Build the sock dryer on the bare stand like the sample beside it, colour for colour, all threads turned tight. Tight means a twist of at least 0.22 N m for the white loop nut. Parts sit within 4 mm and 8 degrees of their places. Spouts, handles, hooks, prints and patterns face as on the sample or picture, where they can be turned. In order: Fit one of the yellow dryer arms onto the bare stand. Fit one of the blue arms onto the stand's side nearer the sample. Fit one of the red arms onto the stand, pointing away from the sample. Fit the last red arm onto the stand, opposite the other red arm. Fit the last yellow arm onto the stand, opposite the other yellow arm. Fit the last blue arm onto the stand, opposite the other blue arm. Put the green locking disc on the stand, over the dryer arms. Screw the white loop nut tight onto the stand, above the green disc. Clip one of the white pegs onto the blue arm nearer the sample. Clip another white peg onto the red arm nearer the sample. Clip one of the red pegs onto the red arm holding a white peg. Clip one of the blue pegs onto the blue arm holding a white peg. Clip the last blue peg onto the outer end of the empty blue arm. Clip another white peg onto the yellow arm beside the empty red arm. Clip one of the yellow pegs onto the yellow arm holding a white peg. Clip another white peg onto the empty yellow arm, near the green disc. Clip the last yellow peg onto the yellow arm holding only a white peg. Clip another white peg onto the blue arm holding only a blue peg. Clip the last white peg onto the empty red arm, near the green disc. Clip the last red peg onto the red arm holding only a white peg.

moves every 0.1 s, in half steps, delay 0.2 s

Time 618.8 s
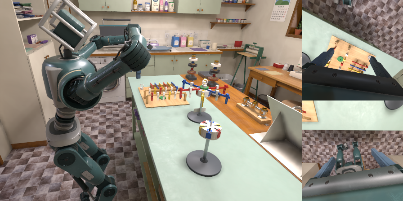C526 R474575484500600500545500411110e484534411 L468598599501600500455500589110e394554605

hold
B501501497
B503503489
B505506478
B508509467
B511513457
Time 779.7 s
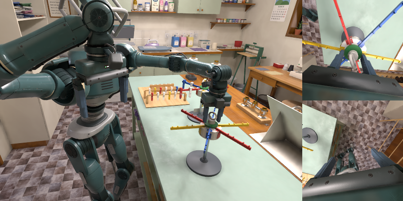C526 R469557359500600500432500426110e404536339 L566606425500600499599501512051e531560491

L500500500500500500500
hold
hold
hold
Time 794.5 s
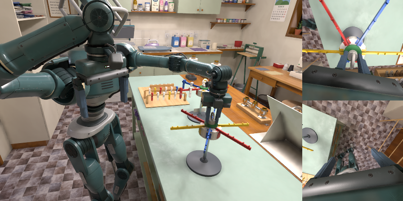C526 R469557359500600500432500426110e404536339 L566606425500600500593500464029e531559490

L498500499500612500500
L498500499499612502500
L498500499499612502500
L498500499500614500500
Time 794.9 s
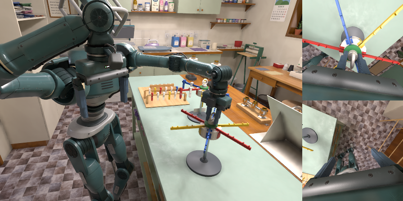C526 R469557359500600500432500426110e404536339 L566607425500600500547500412029e531559490

L498500499498614499500
L498500499500614500500
L498500499500612500500
L498500499499614502500
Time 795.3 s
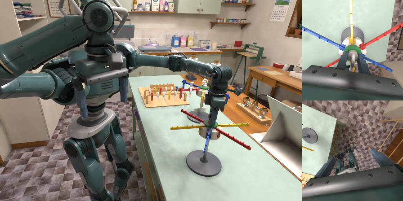C526 R469557359500600500432500426110e404536339 L566607425500600500467500406029e531559490

L498500499499614502500
L498500499498614501500
L498500499498612501500
L498500499499614502500
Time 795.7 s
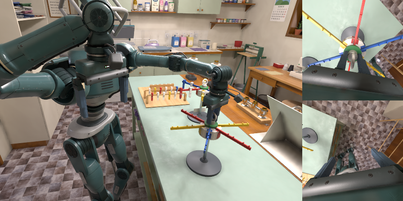C526 R469557359500600500432500426110e404536339 L566607425500600500409500460029e531559490

L498500499500614500500
L498500499500614500500
L498500499499614502500
L498500499499612502500
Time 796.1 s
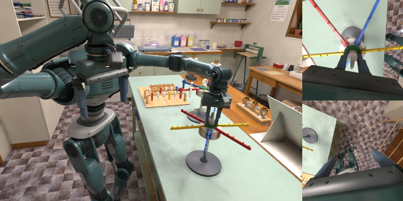C526 R469557359500600500432500426110e404536339 L566607425500600500408500540029e531558490

L498500499500612500500
L500500500500612500500
L500500500499612502500
L500500500499614502500
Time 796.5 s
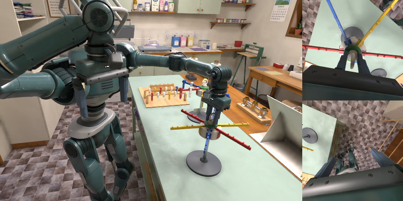C526 R469557359500600500432500426110e404536339 L566607425500600500466500594029e531558491

L500500500500612500500
L500500500498614499500
L500500500498606499500
L500500500498568499500
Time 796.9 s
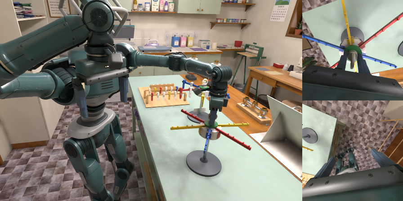C526 R469557359500600500432500426110e404536339 L566607425499600500545500589029e531558490

L498500499500526500500
hold
hold
L498500499499500502523
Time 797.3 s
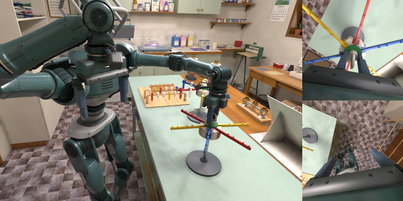C526 R469557359500600500432500426110e404536339 L566607425500600500577500564029e531558491

hold
hold
hold
hold
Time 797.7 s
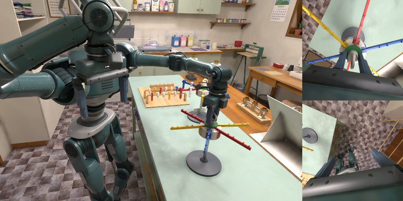C526 R468557359500600500432500426110e404536339 L565607425499600499577501564044e531558491

hold
L502500501500492500500
L500500500500454500500
L500500500500414500500
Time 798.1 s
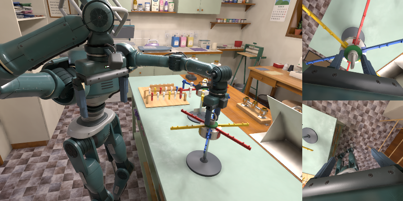C526 R469557359500600500432500426110e404536339 L565607425499600499577501564052e531558491

L500500500500392500500
L500500500502386501500
L500500500502386501500
L501500498500388500500
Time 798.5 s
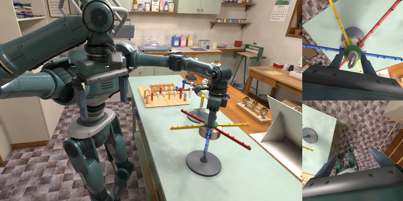C526 R469557359500600500432500426110e404536339 L566607425499600499525501597052e531558491

L500500500500388500500
L500500500500388500500
L500500500502388501500
L500500500502386501500
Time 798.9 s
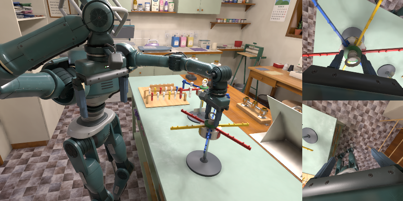C526 R469557359500600500432500426110e404536339 L566607425499600499438500579052e531558491

L500500500500386500500
L502500501500388500500
L502500501500388500500
L501500498502386501500
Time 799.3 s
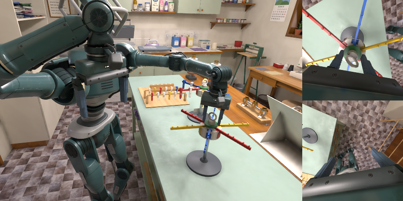C526 R469557359500600500432500426110e404536339 L566607425499600499402500519052e531558491

L500500500502388501500
L500500500500388500500
L500500500501388498500
L500500500500386500500
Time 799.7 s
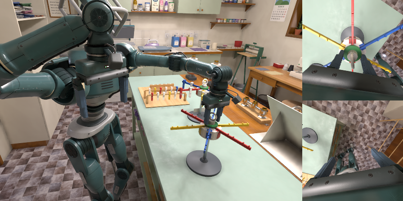C526 R468557359500600500432500426110e404536339 L566607425499600500419499441052e531558490

L500500500500386500500
L499500502502388501500e499510502
L499500502502388501500
L500502500500388500500
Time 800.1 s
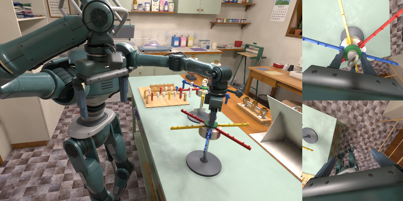C526 R469557359500600500432500426110e404536339 L566607425500600500488500401052e531559490

L500502500500388500500
L500500500500386500500
L500498500502388501500
L500500500502388501500
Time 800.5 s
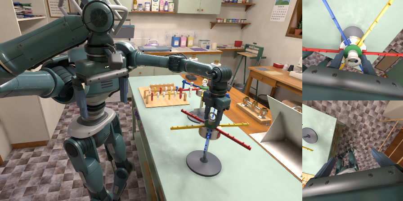C526 R469557359500600500432500426110e404535338 L566607425499600500565500424052e531560491

L500500500500386500500
L498500499500396500500
L500500500500432500500
L500500500
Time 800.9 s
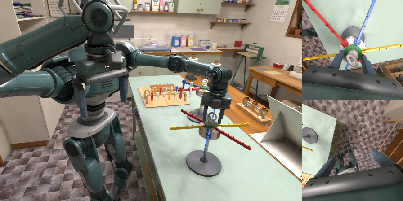C526 R469557359500600500432500426110e404535339 L566607425499600500600501495052e531560490

L500500500500496500500
hold
L500500500500500500466
hold
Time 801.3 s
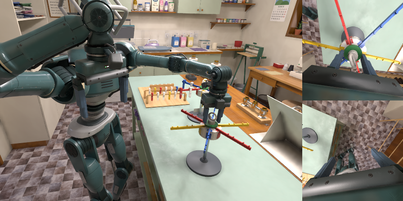C526 R469557359500600500432500426110e404535339 L566607425499600500599501515052e531560490

hold
hold
hold
hold
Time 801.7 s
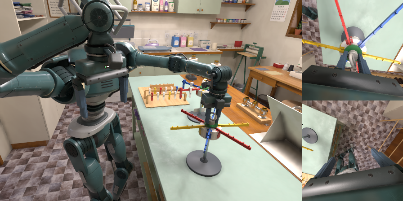C526 R469557359500600500432500426110e404535339 L566607425500600500599500515029e531560490

L498500499500508500500
L498500499500550500500
L500500500500594500500
L500500500500616500500
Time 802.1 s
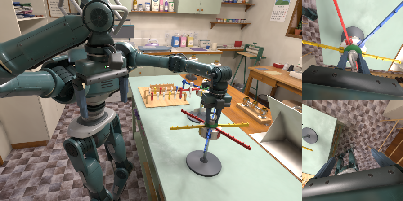C526 R469557359500600500432500426110e404535339 L566607425500600500600500501029e531560490

L500500500500620500500
L500500500500622500500
L500500500500622500500
L500500500500620500500
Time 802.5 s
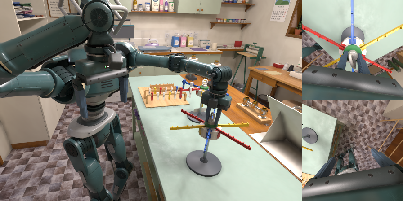C526 R469557359500600500432500426110e404535339 L566607425500600500566500425029e531559490

L498500499500622500500
L498500499499622502500
L498500499499620502500
L498500499498620499500
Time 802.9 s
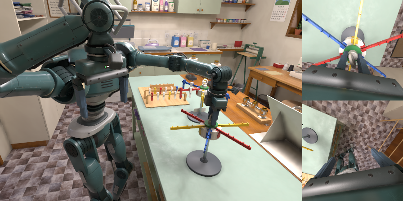C526 R469557359500600500432500426110e404535339 L566607425500600500484500401029e531559490

L498500499498622499500
L498500499499622502500
L498500499499622502500
L498500499499622502500
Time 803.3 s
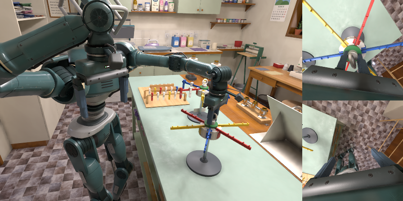C526 R469557359500600500432500426110e404535339 L566607425500600500414500448029e531559490

L498500499499620502500
L498500499499620502500
L498500499499622502500
L498500499499622502500
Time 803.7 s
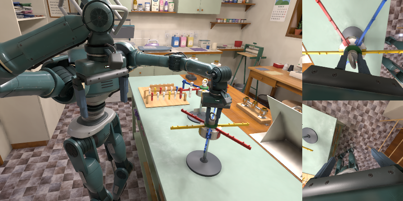C526 R469557359500600500432500426110e404535339 L566607425500600500405500533029e531558490

L498500499499614502500
L498500499499574502500
L498500499499528502500
hold
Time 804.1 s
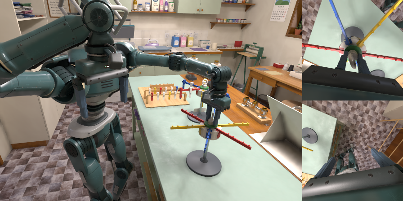C526 R469557359500600500432500426110e404535339 L566607425500600500454500589029e531558491

hold
L498500499500500500523
hold
hold
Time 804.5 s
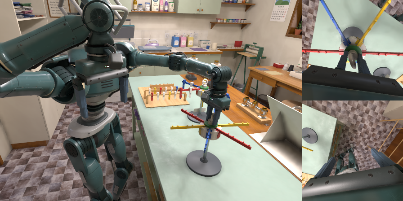C526 R469557359500600500432500426110e404535339 L565607425500600499455500589035e531558491

hold
L502500501500492500500
L502500501500452500500
L500500500500408500500
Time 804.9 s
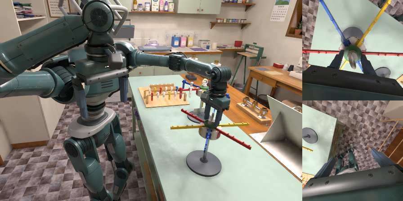C526 R469557359500600500432500426110e404535339 L566607425500600500453500588052e531558491

L500500500500384500500
L500500500500380500500
L500500500500380500500
L500500500500380500500
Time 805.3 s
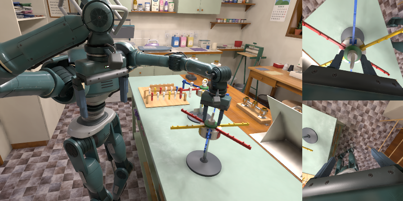C526 R469557359500600500432500426110e404535339 L566607425500600500406500533052e531558491

L500500500500380500500
L502500501500380500500
L502500501502380501500
L500500500501382502500
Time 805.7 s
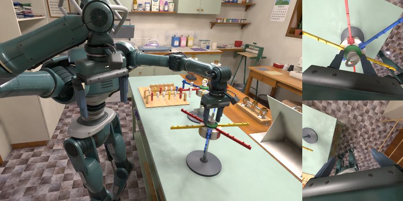C526 R469557359500600500432500426110e404535339 L566607425500600500414500449052e531558491

L500500500500380500500
L500500500500380500500
L499500502500380500500
L500500500500388500500
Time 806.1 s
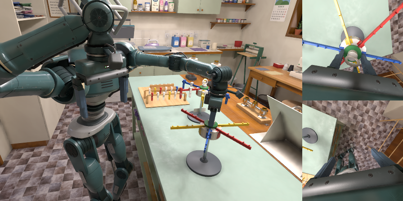C526 R469557359500600500432500426110e404535339 L566607425500600500484500401052e531558490

L500500500500428500500
L500500500500474500500
hold
hold
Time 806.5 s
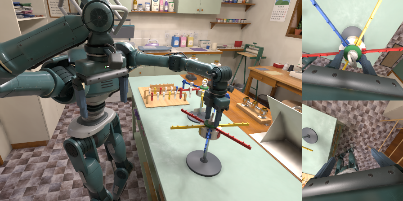C526 R469557359500600500432500426110e404535339 L566607425500600499536500407052e531559491

L500500500500500500466
hold
hold
hold
hold
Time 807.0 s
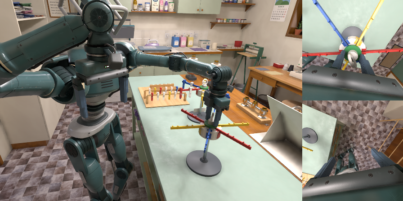C526 R469557359500600500432500426110e404535339 L566607425500600499536500407036e531559491

hold
L500500500500508500500
L500500500500544500500
L500500500500582500500
